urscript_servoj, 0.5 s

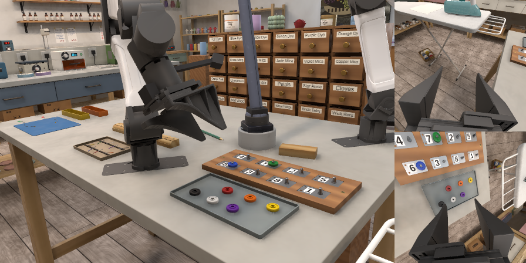R joints 11 -38 137 54 72 71, 237 -175 126, 37 37 -85, 73 46 51, 61. L joints -67 -15 153 47 24 73, 273 360 114, 82 -39 -41, -50 -85 -19, 75. Camera 783 -287 290, -95 15 -29, 17 98 -5
servoj([0.1840, -0.6606, 2.3947, 0.9422, 1.2647, 1.2347]) # right
rq_move(48) # right
servoj([-1.1668, -0.2579, 2.6672, 0.8200, 0.4248, 1.2667]) # left
rq_move(0) # left

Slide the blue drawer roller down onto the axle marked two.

servoj([0.5264, -0.5702, 2.2961, 1.0173, 1.4354, 0.8798]) # right
rq_move(126) # right
